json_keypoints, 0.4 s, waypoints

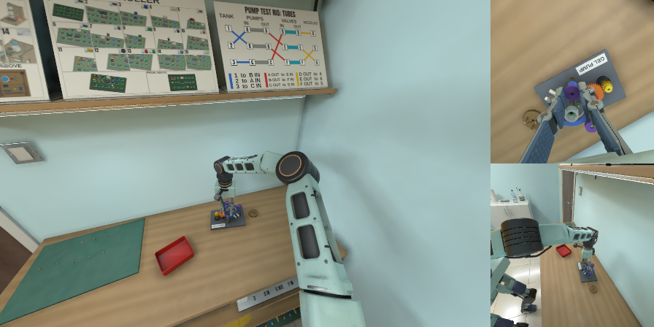R 611 187 884, 0 0 -100, 12 99 0, 24. Base. Camera 10 130 1536, 85 -5 -52, -6 -100 0
{"arm": {"points": [610.9, 187.3, 1003.8, 608.0, 165.6, 883.8, 613.3, 209.0, 883.8]}, "base": [0.0, 0.0, 0.000]}

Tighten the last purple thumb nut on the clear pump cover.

{"arm": {"points": [610.6, 186.9, 1003.8, 608.6, 177.0, 883.8, 612.2, 196.9, 883.8]}, "base": [0.1, -0.4, 0.000]}
